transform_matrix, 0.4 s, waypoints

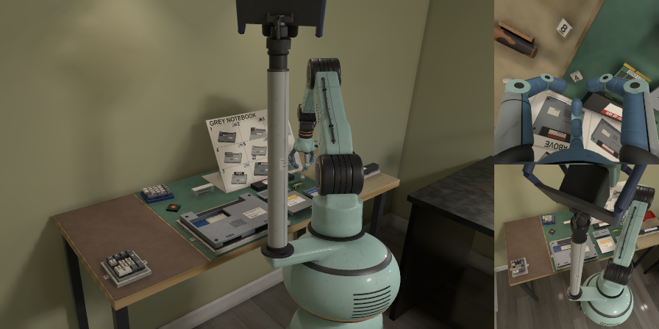R 523 -180 894, 0 0 -100, -32 95 0, 32, tips 0 -24 133, 21 12 133, -21 12 133. Base. Camera -958 622 1617, 86 -32 -39, -33 -94 3
matrix: -0.949 -0.316 0.003 0.523 -0.316 0.949 -0.004 -0.180 -0.001 -0.004 -1.000 0.894; gripper: 0.032; thumb: 0.000 -0.024 0.133; index: 0.021 0.012 0.133; middle: -0.021 0.012 0.133
base: 0.000 0.000 0.000

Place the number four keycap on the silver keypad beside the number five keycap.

matrix: -0.950 -0.311 -0.004 0.522 -0.311 0.950 -0.006 -0.180 0.005 -0.004 -1.000 0.855; gripper: 0.033; thumb: 0.000 -0.025 0.133
